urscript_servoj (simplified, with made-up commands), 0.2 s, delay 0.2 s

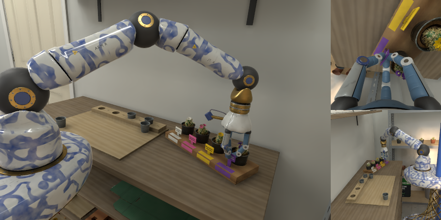R joints 24 58 -36 69 32 64 -39, 481 -394 76, -4 0 -100, 93 -36 -4, 0, tips 0 -9 147, 5 4 146, -6 5 146. Torso joints 595. Base. Camera -167 -523 435, 81 49 -33, 53 -84 5
servoj([0.4137, 1.0157, -0.6209, 1.2024, 0.5521, 1.1221, -0.6797])
rq_move(255)
set_thumb([0.000, -0.009, 0.147])
set_index([0.005, 0.004, 0.146])
set_middle([-0.006, 0.005, 0.146])
set_torso([0.595])
set_base([0.000, 0.000, 0.0000])

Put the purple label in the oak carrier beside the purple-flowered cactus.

servoj([0.4180, 1.0355, -0.6102, 1.2066, 0.5582, 1.0970, -0.6826])
rq_move(251)
set_thumb([0.000, 0.005, 0.139])
set_index([-0.010, -0.007, 0.135])
set_middle([0.009, -0.005, 0.135])
set_base([0.000, 0.000, 0.0001])
